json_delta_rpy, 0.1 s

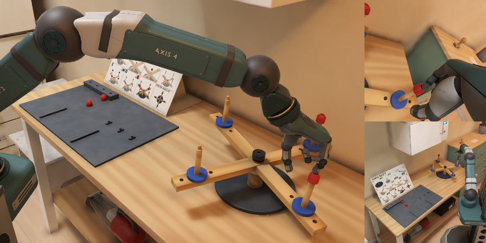R 85 -723 196, 0 -2 -100, 1 -100 2, 24, tips 15 19 125, 15 74 126, 6 43 74. Base. Camera -559 -531 655, 87 9 -49, 11 -99 1

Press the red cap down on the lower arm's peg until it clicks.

{"arm": {"position": {"x": 0.3, "y": 0.3, "z": -2.1}}}
